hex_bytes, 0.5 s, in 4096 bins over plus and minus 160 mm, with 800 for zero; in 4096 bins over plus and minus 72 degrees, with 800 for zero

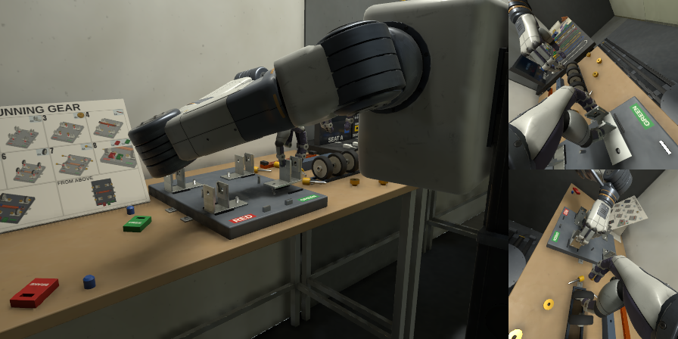R 239 172 1124, 0 100 1, -94 0 -33, 42, tips 15 18 124, 24 75 125, 6 75 125, -10 40 66, -22 39 60. L 89 234 982, 0 100 0, -79 0 -62, 36, tips 15 -20 125, 23 -71 126, 6 -71 126, -10 -42 56, -22 -42 51. Base. Camera 1164, -1 25 97, 100 2 0

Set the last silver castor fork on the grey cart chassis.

800800800800800800900800800800800800800800800800800800800800800800802802894800800800C7E800800800800800800800800800800800800800800800800800800
